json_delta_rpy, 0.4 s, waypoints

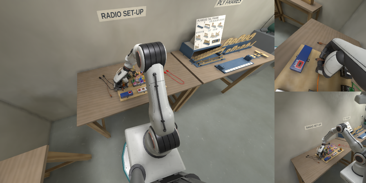R 559 143 16, -22 -6 -97, -5 100 -5, 2, tips 24 50 155, 25 84 156, 9 62 105, -14 57 94, -31 56 84. Base. Camera 11 139 714, 57 -15 -81, -25 -97 0

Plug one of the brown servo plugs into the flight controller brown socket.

{"arm": {"position": {"x": 0.0, "y": -1.7, "z": -5.3}, "rotation": {"roll": -1.5, "pitch": 0.4, "yaw": -3.5}, "grip": 0.05, "thumb": {"thumb_x": -5.8, "thumb_y": -4.6, "thumb_z": 2.5}, "index": {"index_x": -0.1, "index_y": -0.5, "index_z": -0.2}, "middle": {"middle_x": -0.1, "middle_y": 0.2, "middle_z": 0.3}, "ring": {"ring_x": -1.0, "ring_y": 0.0, "ring_z": -1.1}, "little": {"little_x": 0.3, "little_y": 0.0, "little_z": 0.2}}, "base": {"forward": 0.1, "left": -0.2, "turn_left": 0.0}}
